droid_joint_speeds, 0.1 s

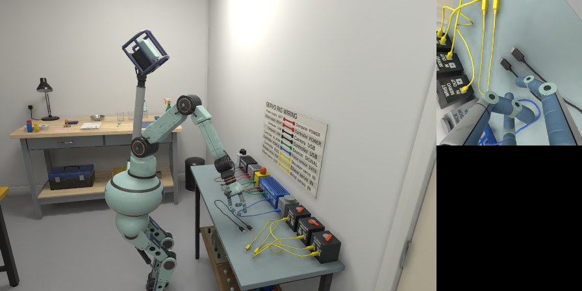R joints 39 34 108 -100 7 -52, 421 -423 64, 29 -48 -83, -29 78 -55, 31, tips 0 29 102, 18 10 147, -18 10 147. Torso joints 266. Base. Camera -18 -1521 795, 25 91 -32, 97 -26 3

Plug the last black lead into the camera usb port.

[-0.10, 0.17, -0.06, 0.26, 0.47, 0.04, 0.78, 0.000, 0.000, 0.000, 0.000, 0.000, 0.000, 0.000, 0.000, 0.000, 0.000, 0.000, 0.000, 0.00]
